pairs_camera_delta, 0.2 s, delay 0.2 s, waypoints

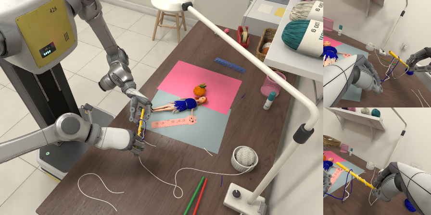R -87 130 819, 37 45 81, 92 -4 -40, 3, tips 17 41 134, 25 60 135, 7 61 135, -11 56 132. L -92 64 957, -13 98 -18, -99 -11 10, 0, tips 19 -46 121, 20 -56 122, 7 -48 68, -11 -47 60. Camera 833, 0 -65 -76

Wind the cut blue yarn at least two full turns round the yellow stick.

R: position x=+0 y=+0 z=+0 rotation rx=-0.1 ry=+0.1 rz=+0.1 grip=-3 thumb thumb_x=-5 thumb_y=+14 thumb_z=-5 index index_x=-1 index_y=-8 index_z=-3 middle middle_x=-1 middle_y=-5 middle_z=-2 | L: position x=-66 y=-44 z=-48 rotation rx=+0.6 ry=+0.3 rz=-0.2 thumb thumb_x=+2 thumb_y=-23 thumb_z=-13 index index_x=+5 index_y=+21 index_z=-15 middle middle_x=+0 middle_y=+0 middle_z=+0 ring ring_x=+0 ring_y=+1 ring_z=+0
